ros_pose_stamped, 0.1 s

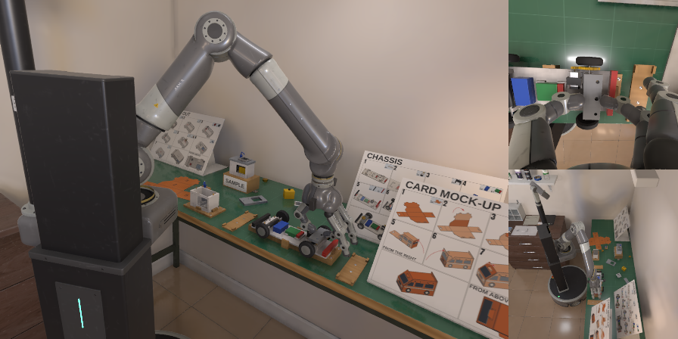R 212 -524 63, 14 -10 -98, -43 -90 3, 23, tips 0 -25 159, 30 95 176, 0 21 160, -30 94 176. Base. Camera -641 -450 539, 93 15 -33, 19 -98 7
pose: {position: {x: 0.2119, y: -0.5242, z: 0.0631}, orientation: {x: 0.972, y: -0.218, z: 0.081, w: 0.032}}
gripper: {position: 0.0226}
thumb: {thumb_x: 0.0000, thumb_y: -0.0254, thumb_z: 0.1586}
index: {index_x: 0.0303, index_y: 0.0948, index_z: 0.1761}
middle: {middle_x: 0.0000, middle_y: 0.0206, middle_z: 0.1604}
ring: {ring_x: -0.0303, ring_y: 0.0945, ring_z: 0.1763}
base: {forward: 0.0000, left: 0.0000, turn_left: 0.000}

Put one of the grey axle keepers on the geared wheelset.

pose: {position: {x: 0.2120, y: -0.5244, z: 0.0560}, orientation: {x: 0.972, y: -0.218, z: 0.081, w: 0.033}}
gripper: {position: 0.0077}
thumb: {thumb_x: 0.0000, thumb_y: -0.0169, thumb_z: 0.1541}
index: {index_x: 0.0303, index_y: 0.0953, index_z: 0.1759}
middle: {middle_x: 0.0000, middle_y: 0.0086, middle_z: 0.1544}
ring: {ring_x: -0.0303, ring_y: 0.0946, ring_z: 0.1762}
